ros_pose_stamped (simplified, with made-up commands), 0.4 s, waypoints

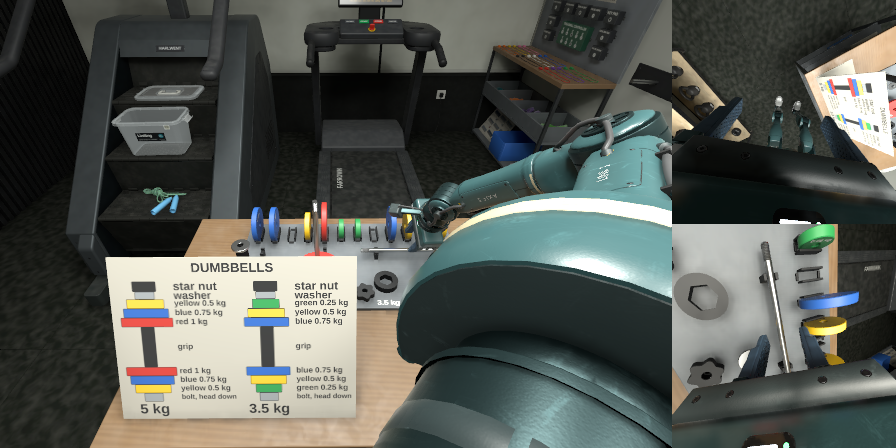R 358 -670 94, 40 -25 -88, 64 -61 47, 42. L 547 180 496, 0 0 -100, 0 -100 0, 110. Base. Head -49 39. Camera 86 -65 657, 51 -59 -63, -75 -66 0
right_pose: {position: {x: 0.3583, y: -0.6700, z: 0.0940}, orientation: {x: 0.887, y: 0.390, z: 0.139, w: 0.204}}
right_gripper: {position: 0.0422}
left_pose: {position: {x: 0.5470, y: 0.1797, z: 0.4962}, orientation: {x: -1.000, y: 0.000, z: 0.000, w: 0.000}}
left_gripper: {position: 0.1100}
base: {forward: 0.0000, left: 0.0000, turn_left: 0.000}
head: {pan: -0.852, tilt: 0.679}

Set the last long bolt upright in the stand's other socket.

right_pose: {position: {x: 0.3401, y: -0.6814, z: 0.0990}, orientation: {x: 0.916, y: 0.351, z: 0.076, w: 0.179}}
left_pose: {position: {x: 0.5469, y: 0.1796, z: 0.4964}, orientation: {x: -1.000, y: 0.000, z: 0.000, w: 0.000}}
base: {forward: 0.0001, left: 0.0001, turn_left: 0.000}
